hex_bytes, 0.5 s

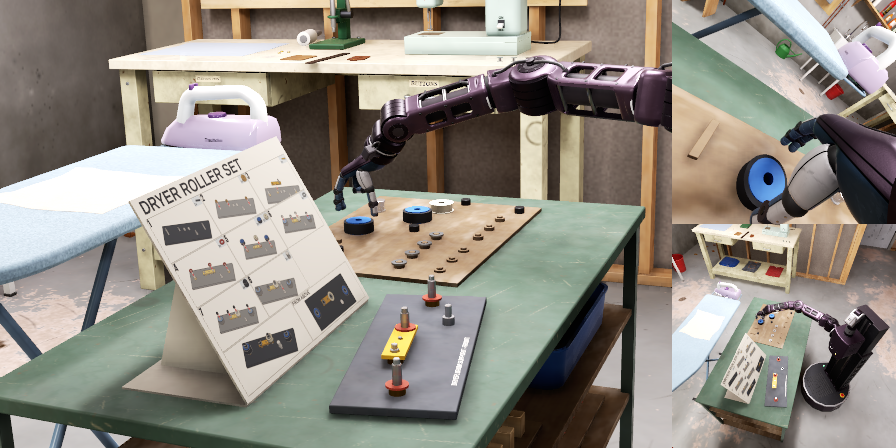R 15 553 2083, 0 100 0, -74 0 67, 72, tips 13 -3 105, 20 81 105, 5 82 105, -9 34 55, -18 33 50. Base. Camera 609, -1 27 96, 100 5 0

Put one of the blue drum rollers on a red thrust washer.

7DC7F294A8008008001BE800800800800800800800800800800800800800800800800800800
